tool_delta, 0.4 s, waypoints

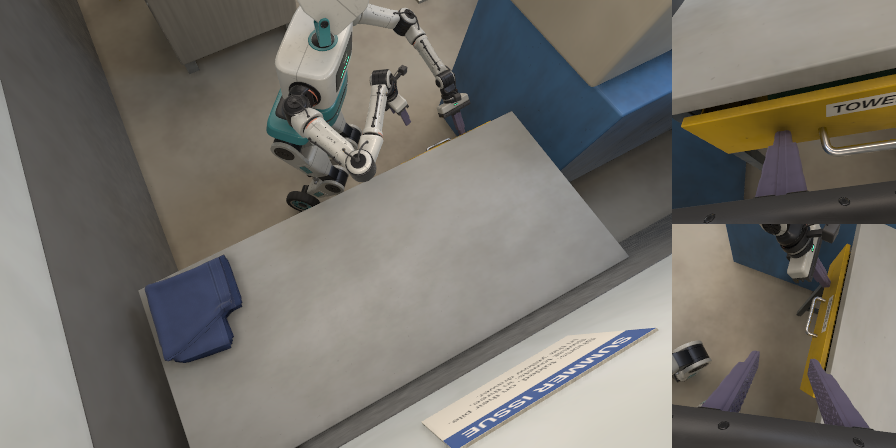R 223 1230 876, 38 92 11, 57 -14 -81, 68. L 528 1440 921, 42 70 -58, -87 12 -48, 0. Base. Camera 2154, -2 94 33, 100 2 0

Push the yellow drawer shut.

R500500501500499501500 L508501507500500500500 B500500500
